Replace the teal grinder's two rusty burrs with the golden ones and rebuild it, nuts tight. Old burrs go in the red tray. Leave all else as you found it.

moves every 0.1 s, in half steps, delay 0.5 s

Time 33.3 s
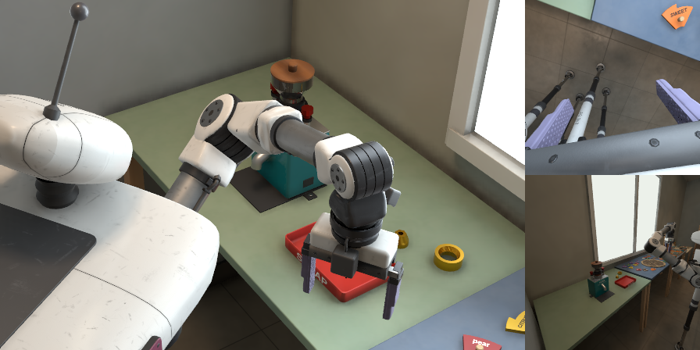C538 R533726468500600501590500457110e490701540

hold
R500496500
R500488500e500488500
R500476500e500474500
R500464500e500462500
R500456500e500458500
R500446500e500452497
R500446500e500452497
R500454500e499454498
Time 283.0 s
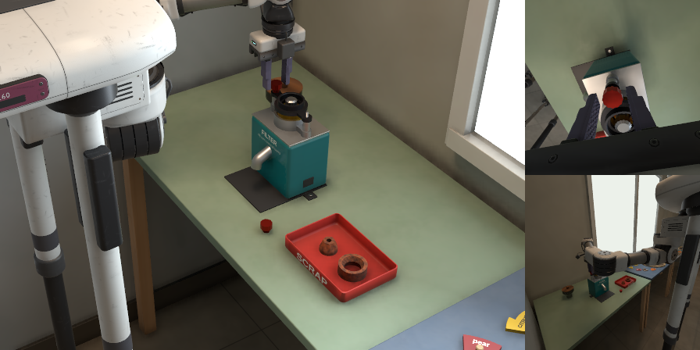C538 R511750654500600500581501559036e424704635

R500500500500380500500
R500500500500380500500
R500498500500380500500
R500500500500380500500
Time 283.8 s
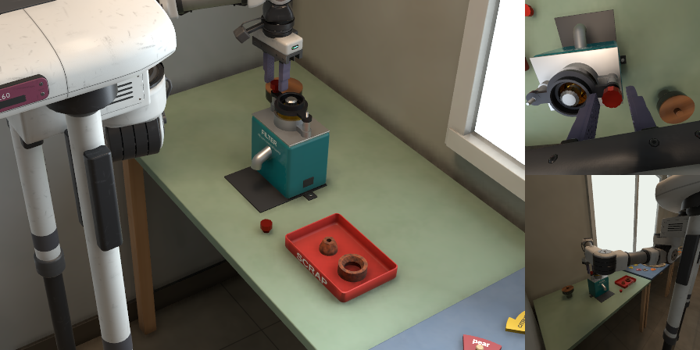C538 R511750654500600500429500570036e423703635

R500500500498380501500
R500500500500380500500
R500500500500388500464
R500500500500424500500
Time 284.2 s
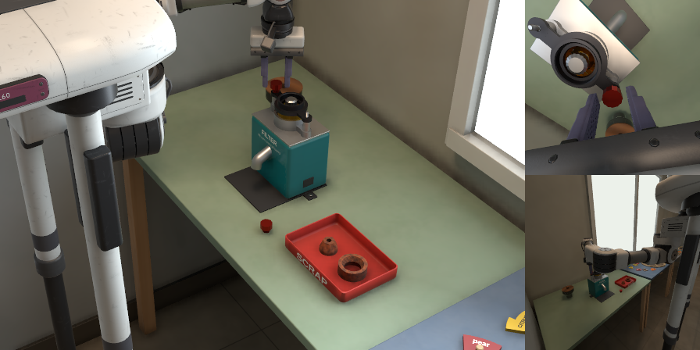C538 R511750654500600500400500491036e423701635

R500500500500466500500
hold
R500500500500498500500
hold
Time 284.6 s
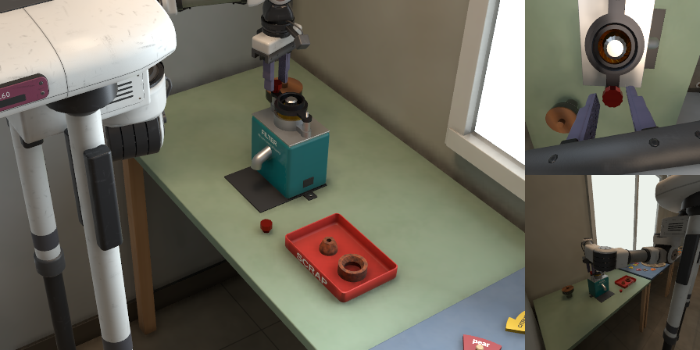C538 R511750654500600500442500418036e423699635

hold
hold
hold
R500500500500548500500
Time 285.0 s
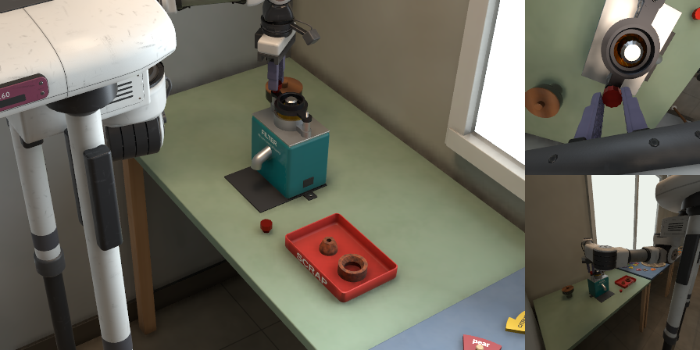C538 R511750654500600500464500407025e423698635

R500500500500598500500e504512502
R500500500500620500500
R500500500500620500500
R500500500500620500500
R500500500500620500500
R500500500500620500500e497512500
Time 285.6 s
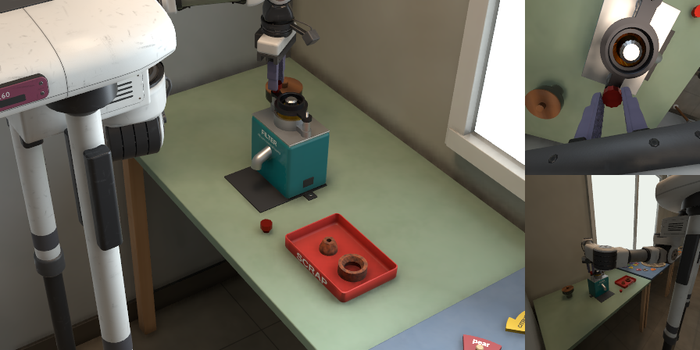C538 R511750654500600500453500411025e423698635

R500500500500620500500
R500500500500620500500
R500500500500620500500
R500500500499620498500
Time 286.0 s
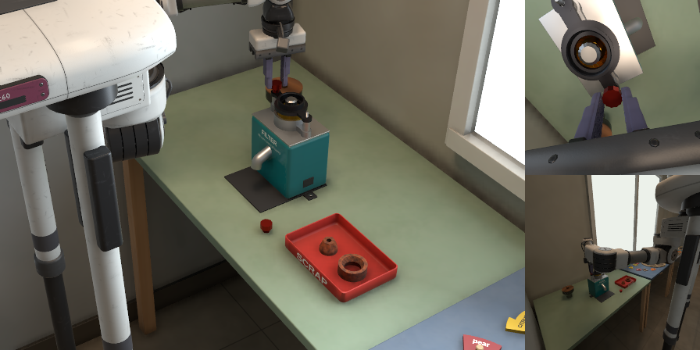C538 R511750654500600499402500478025e423700635

R500500500499620498500
R500500500499620498500
R500500500499620498500
R500500500499620498500e497512500
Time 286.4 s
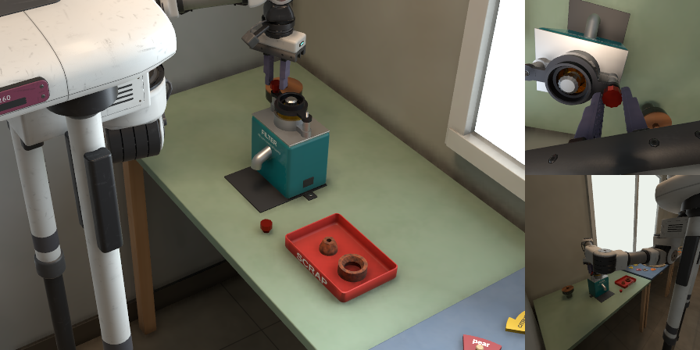C538 R511750654499600500420500560025e424702635

R498500501500620500500
R498500501500620500500
R498500501500620500500
R498500501500620500500
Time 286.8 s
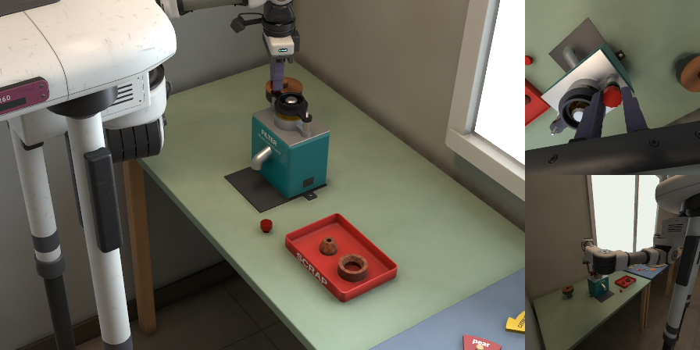C538 R512750654499600500494500600025e424703635

R500500500500620500500
R500500500500620500500e501510502
R500500500500620500500
R498500501500620500500
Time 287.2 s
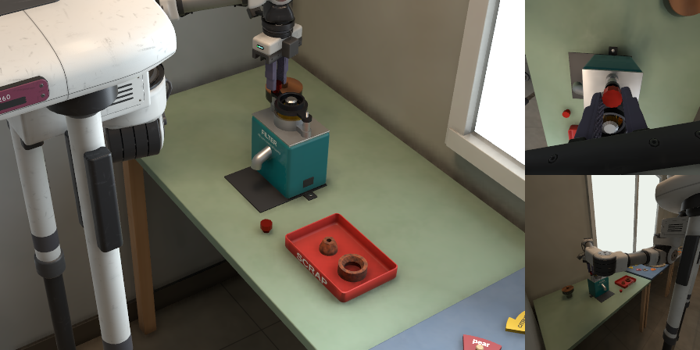C538 R511750654500600500573500569025e424704635

R498500501500614500511
R500500500500576500500
R500500500500534500500
hold
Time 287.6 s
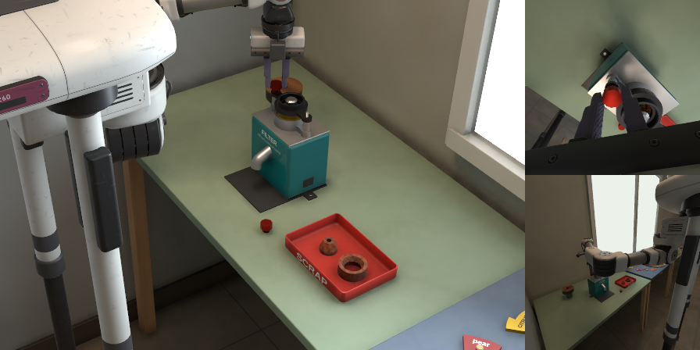C538 R511750654500600500599500489025e424705635

hold
hold
hold
hold
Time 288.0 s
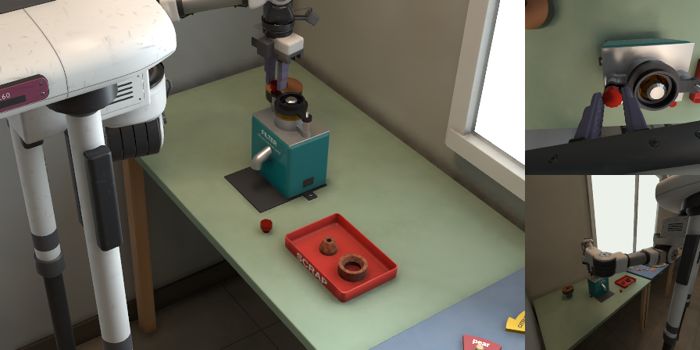C538 R511750654499600500566500425025e424705635

R500500500500452500500
R500500500500404500500
R500500500500382500500e501502502
R500500500500380500500
R501500502500380500500
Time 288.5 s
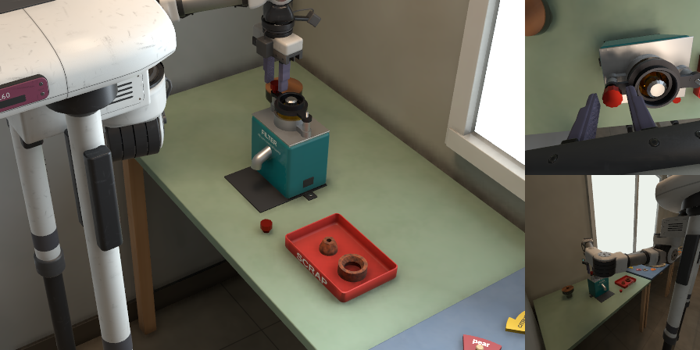C538 R511750654499600500563500422036e424705635

R500500500500380500500
R500500500500380500500
R500500500500380500500
R500500500500380500500e500500500
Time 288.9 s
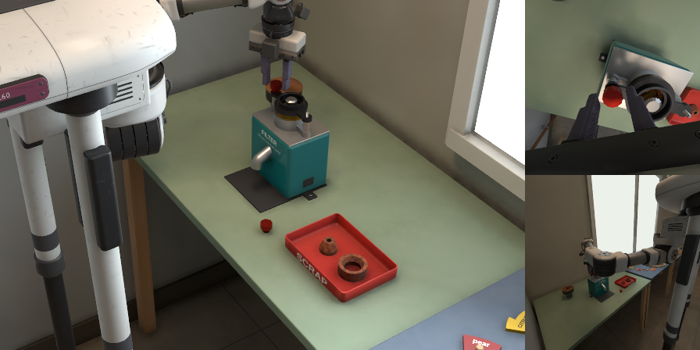C538 R511750654499600500594500466036e424705635

R500500500500380500500
R500500500500380500500
R500500500500380500500
R500500500500380500500
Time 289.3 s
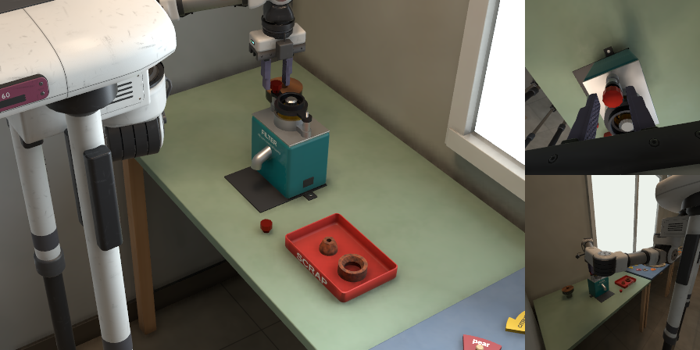C538 R511750654500600500587501550036e424704635

R500500500500380500500e500500500
R500500500500380500500
R500500500500380500500
R500500500500380500500
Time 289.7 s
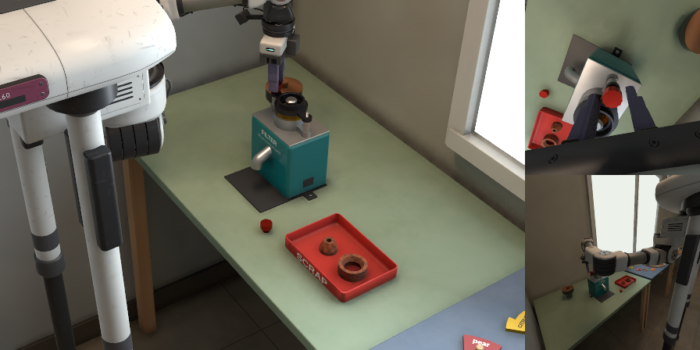C538 R511750654500600500529500596036e424704635

R500500500500380500500
R500500500500380500500
R500500500500380500500
R500500500498380501500e500498500
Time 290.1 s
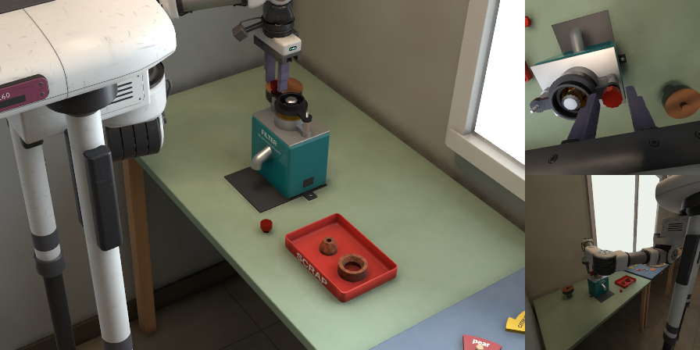C538 R511750654500600499437500577036e423703635

R500500500498380501500
R500500500500380500500
R500500500500388500464
R500500500500424500500
